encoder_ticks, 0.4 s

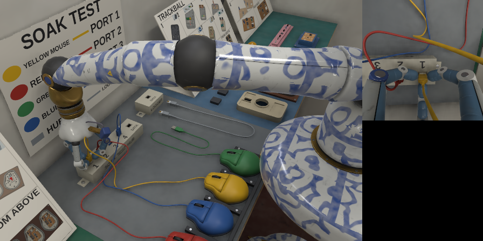R joints -35 79 -45 45 -129 -77 121, 625 227 44, -13 6 -99, 49 87 -2, 19, tips 0 -18 133, 14 10 132, -15 8 132. Torso joints 584. Base. Camera 131 616 675, 37 -66 -65, -87 -49 0
1650,2945,1536,2560,585,1173,3428,19,0,-18,133,14,10,132,-15,8,132,584,0,0,2048

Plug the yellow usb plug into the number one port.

1587,2885,1540,2699,560,1292,3407,21,0,-18,132,16,9,132,-16,9,132,585,0,0,2048
